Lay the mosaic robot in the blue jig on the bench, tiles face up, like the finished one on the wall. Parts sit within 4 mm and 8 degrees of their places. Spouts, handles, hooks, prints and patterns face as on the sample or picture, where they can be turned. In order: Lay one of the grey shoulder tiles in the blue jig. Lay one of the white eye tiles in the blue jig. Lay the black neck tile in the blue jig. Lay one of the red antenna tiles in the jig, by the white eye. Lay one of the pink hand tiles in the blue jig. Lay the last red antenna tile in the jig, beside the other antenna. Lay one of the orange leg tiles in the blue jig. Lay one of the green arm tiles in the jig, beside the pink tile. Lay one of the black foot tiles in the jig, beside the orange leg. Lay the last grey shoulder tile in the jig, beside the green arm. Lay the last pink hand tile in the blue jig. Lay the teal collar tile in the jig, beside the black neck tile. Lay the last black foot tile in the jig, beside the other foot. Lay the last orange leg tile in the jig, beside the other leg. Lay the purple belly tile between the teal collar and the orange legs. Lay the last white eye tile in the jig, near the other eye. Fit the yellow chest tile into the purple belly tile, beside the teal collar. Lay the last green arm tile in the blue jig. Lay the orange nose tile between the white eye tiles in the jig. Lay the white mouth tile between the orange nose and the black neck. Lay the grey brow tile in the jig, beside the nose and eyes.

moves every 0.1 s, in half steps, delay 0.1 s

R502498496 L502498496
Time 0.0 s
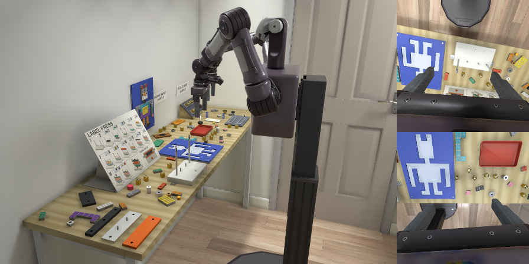C520 R518623736500600500528500596110e592537734 L504618642500600500472500404110e534514573

R502494496 L502494496
R500482497e494484499 L500484497e498486504
R502468499e494468499 L502470499e496470505
R503456498e494458499 L503458498e498460504
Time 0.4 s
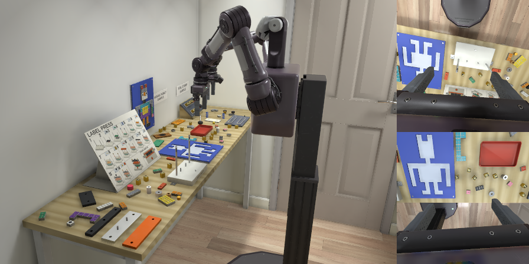C520 R518621736500600500528500596110e592536734 L504615642500600500472500404110e534513573

R502448496e496456498 L502448496e501458502
R502448496e496456498 L502448496e501458502
R502456496e494458499 L502456496e498460504
R502460499e494460499 L500462497e496462505
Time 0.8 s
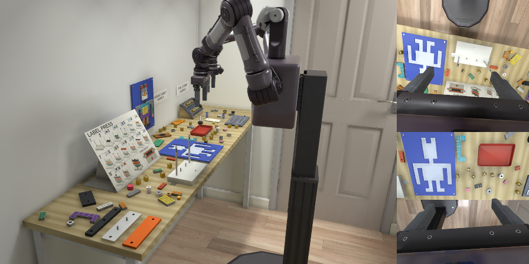C520 R518610736500600500528500596110e592527733 L504605642500600500472500404110e535504572

R502460499e494460499 L502464499e496464505
R500458497e494460499 L502460499e498462504
R502458496e496460501 L502458496e498462504
R504460495e496460501 L502460496e498462504
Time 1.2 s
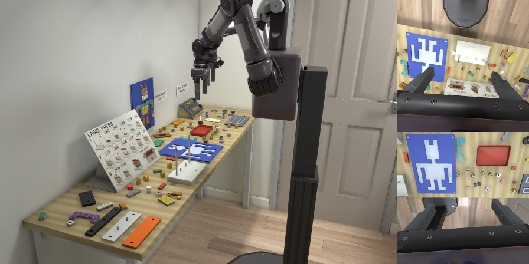C520 R517601736500600500528500596110e592518733 L504596642500600500472500404110e534495572

R502460496e496460501 L502462496e496462505
R502466499e494462502 L502468496e493464507
R502480499e492472503 L502480496e491472509
R502494496
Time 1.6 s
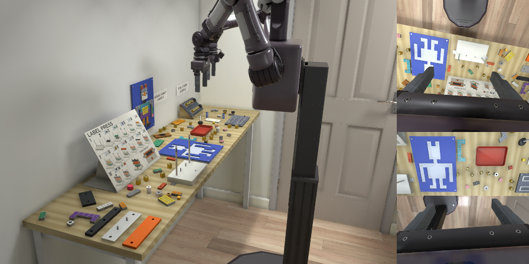C520 R518594736500600500528500596110e592509733 L504589642500600500472500404110e534486572

hold
hold
hold
hold
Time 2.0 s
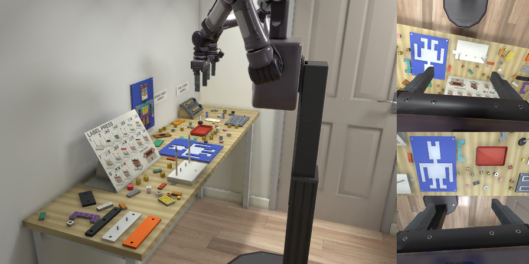C520 R518594736500600500528500596110e592508734 L504589642500600500472500404110e534485573

hold
R504498502
R510500510503502500500
R517502517504504499500
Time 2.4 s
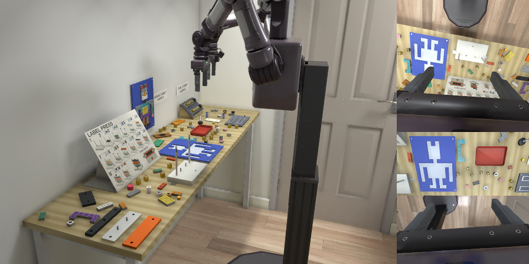C520 R518594737500600500528500596110e592508734 L504588642500600500472500404110e534485573

R524504524504504499500
R530504533506504498500e513498498
R538506540506506498500e517494496
R545510544508508497500e520500498
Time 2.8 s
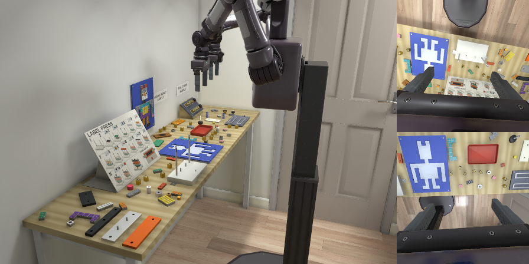C520 R523595744501600504531496595110e595508734 L504588642500600500472500404110e534485573

R553512548508508497500e523504501
R560516551507508495500e527506503
R567520551508508494500e528508502
R575524548507508493500
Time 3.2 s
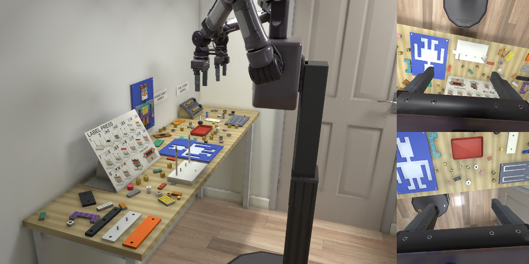C520 R535599755504600508537491592110e602509734 L504588642500600500472500404110e534484573

R580528544504508492500
R584532539504508492500
R583538532504504492500e537522504
R578544524500498493500e537532508
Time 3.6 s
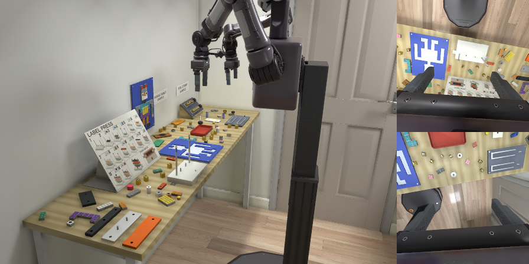C520 R553606765510599511541485590110e611512734 L504588642500600500472500404110e534485573

R564552514493492497500e537540511
R547560504492486503500e538548512
R533566494492480506500e536556514
R521570485491476504500e528558515
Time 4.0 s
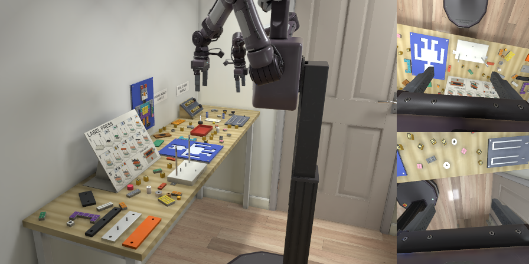C520 R565619768510599507534490594110e621520736 L504588642500600500472500404110e534485573

R512570479491472504500e520558515
R503570473492470506500e513558515
R495568469492468506500e508558514
R487566465492466506500e500556514
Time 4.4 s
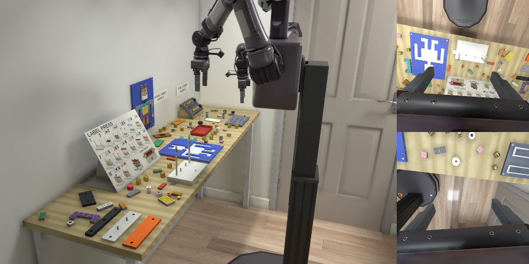C520 R567637763504600501509499600110e626536739 L504588642500600500472500404110e533485573

R484562463493466505500e498552514
R481556462495466503500e489550515
R479550463495464503500e483542514
R477544464498464504500e482536513
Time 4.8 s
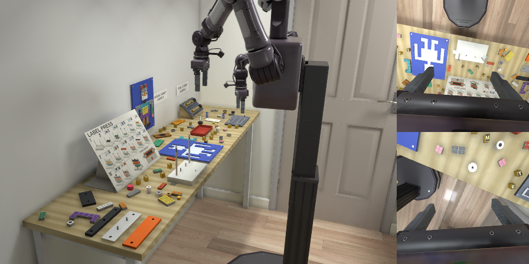C520 R563649756502600497486503599110e626544742 L504588642500600500472500404110e534484573

R477538467500468503500e484530511
R478530472500470503500e479528512
R482526474501470502500e479524512
R482522478502472503500e480516509
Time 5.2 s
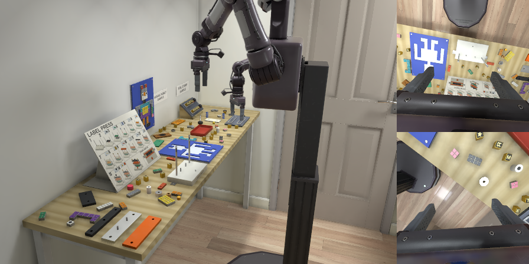C520 R557657750501600497461503592110e622551744 L504588642500600500472500404110e534485573

R485518482504474502500e480512509
R487514485503478500500e482514505 Le499502506
R489510488503482500500e483510504
R490506490501486502500e485504503
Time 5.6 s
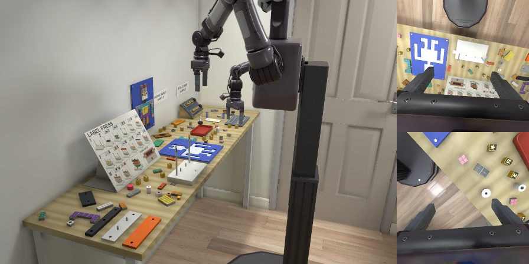C520 R554662747500600499445501583110e618555745 L504588642500600500472500404110e534485573

R494506492500490500500e488504501
R497502495503494500500
R500500497503496500500
hold
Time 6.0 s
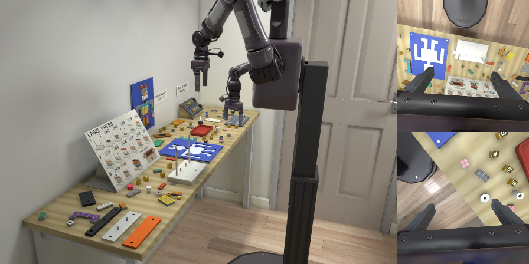C520 R552663746500600500439500579110e616555746 L504588642500600500472500404110e534485573

hold
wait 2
R502496496
hold
R502496496
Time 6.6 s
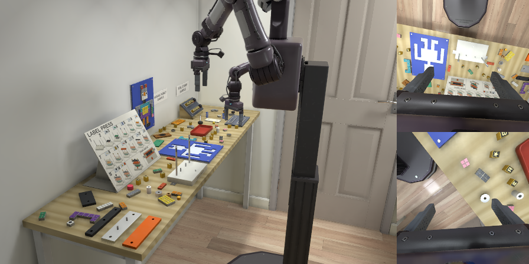C520 R552663746500600500438500579110e616555746 L504588642500600500472500404110e534485573

hold
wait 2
B501497501
B504491504
B507483507
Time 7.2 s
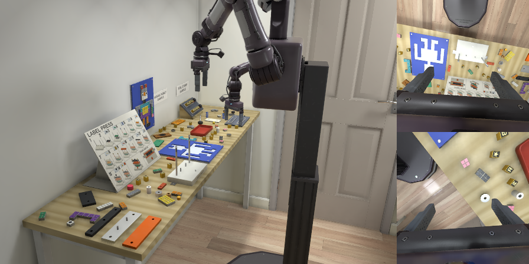C520 R552663746500600500438500579110e616555746 L504588642500600500472500404110e534485573

B510476509
B512470511
B515465514
B517460516
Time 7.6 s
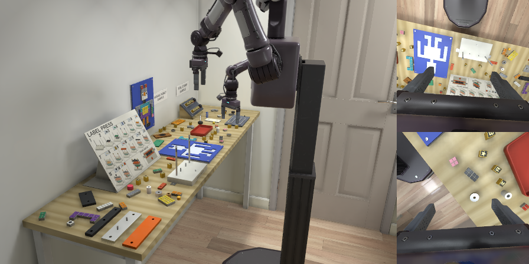C520 R548663755500600500436500577110e611555757 L502588650500600500475500403110e534485582

B519456518
B520452519
B521450520
B522448521
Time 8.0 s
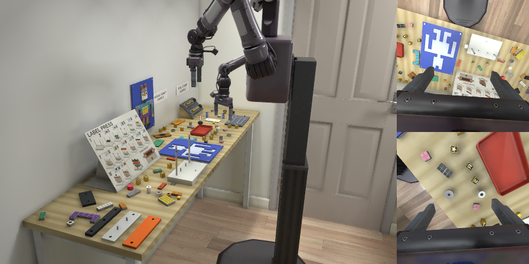C520 R537663773500600500432500574110e601555779 L498588666500600500480500402110e533485600

B523447521
B523447521
B523448521
B522450520
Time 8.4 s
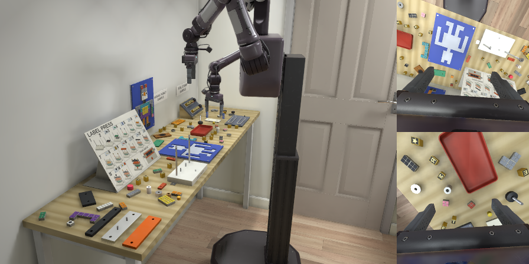C520 R524663795500600500428500569110e587555804 L491588685500600500487500401110e530485621

B520453519
R503498497500500500500 B518456518
B516460516
B514465513
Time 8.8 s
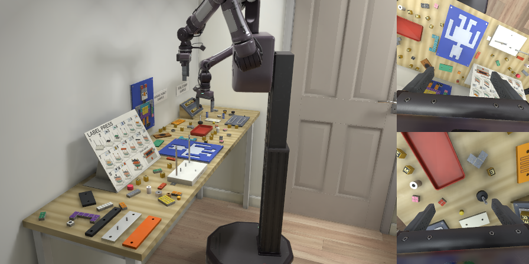C520 R508663815500600500423500564110e569555831 L483588703500600500493500400110e527485644

B512471511
R502496495 B510478509
B507485507
B504491504
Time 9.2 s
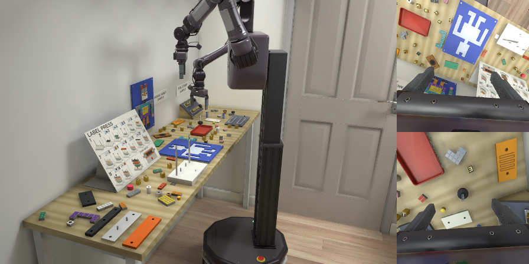C520 R501663825500600500421500562110e563555840 L479588712500600500496500400110e525485652

hold
hold
L504498499
hold
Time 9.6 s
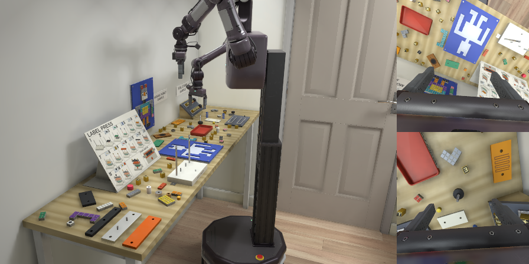C520 R499662825500600500421500561110e561555842 L479588713500600500497500400110e524485654

hold
R514506531
R528510562
R539512581
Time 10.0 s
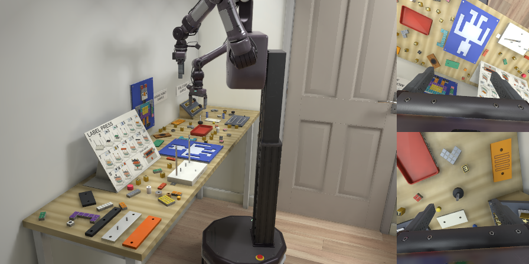C520 R500663828500600500421500561110e562555842 L478588714500600500497500400110e524485654

R545514590500500500460
R545516596500500500460
R543516597500500500460
R541516598503500501460
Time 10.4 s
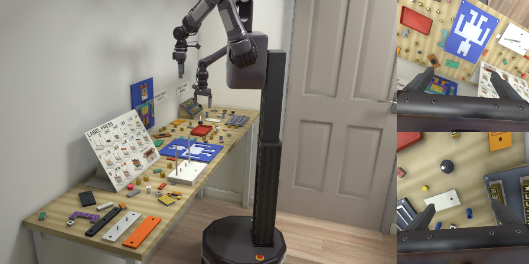C520 R509667848500600499421501561108e569553841 L479588714500600500497500400110e524485654

R542516595503500501460
R544516594500500500471e487510505
R543516597
R542516595
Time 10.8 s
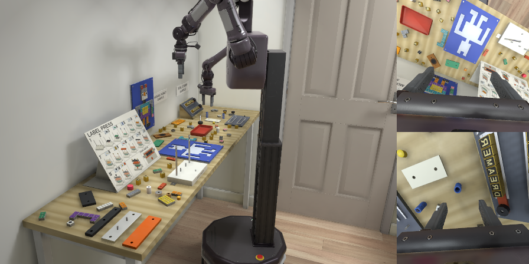C520 R518671870500600499421501561053e568553841 L478588714500600500497500400110e524485654

R544518594
R542522593
R538526590
R533528575
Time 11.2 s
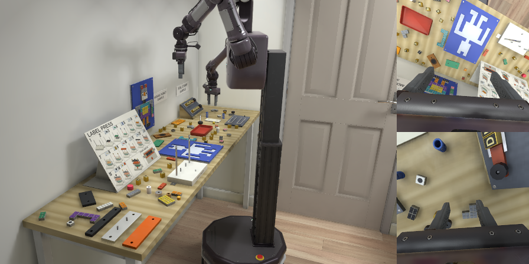C520 R528676892500600499421501561050e559557842 L478588714500600500497500400110e524485654

R525528555
R516516526
hold
R503496497503500501500
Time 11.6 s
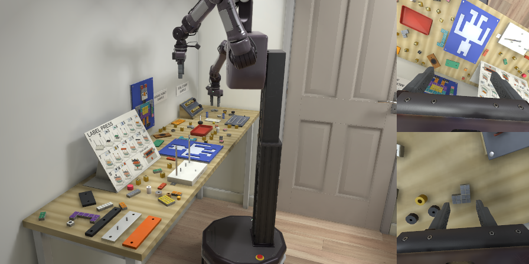C520 R533682905500600499421501561050e548565841 L478588714500600500497500400110e524485654

hold
R501498497
R502510493500498500500
R502522489
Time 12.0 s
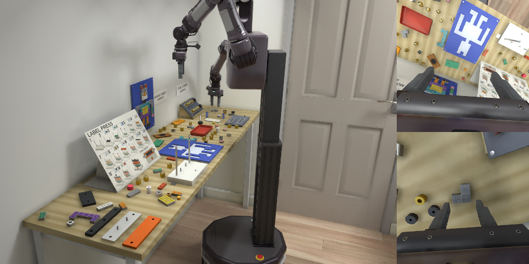C520 R533682905500600500420500561050e548566841 L478588713500600500497500400110e524485654

R503526490
R502522495
R503516497
R502512495
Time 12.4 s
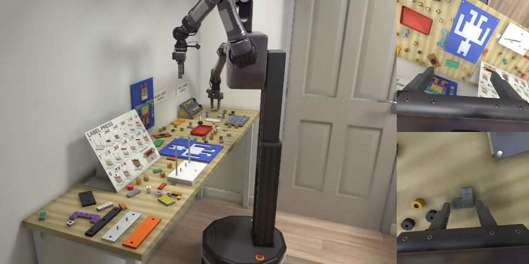C520 R533688904500600500420500560050e547570840 L478588714500600500497500400110e524485654

R501506497
R500500496
hold
R503496497502498499483
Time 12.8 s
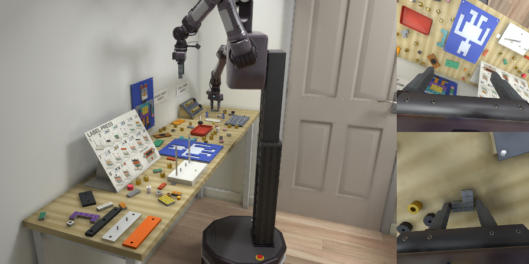C520 R533690904500600500420500560050e546572839 L478588714500600500497500400110e524485654

hold
R501496497
hold
hold
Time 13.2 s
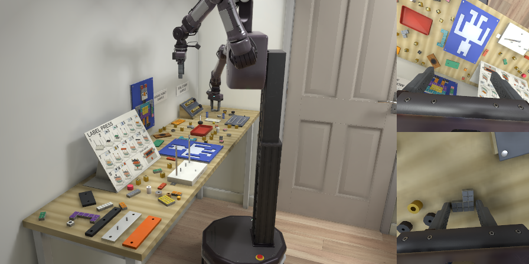C520 R533690904500600500419500559049e546572840 L478588714500600500497500400110e524485654

hold
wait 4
R502494495
R502494493
hold
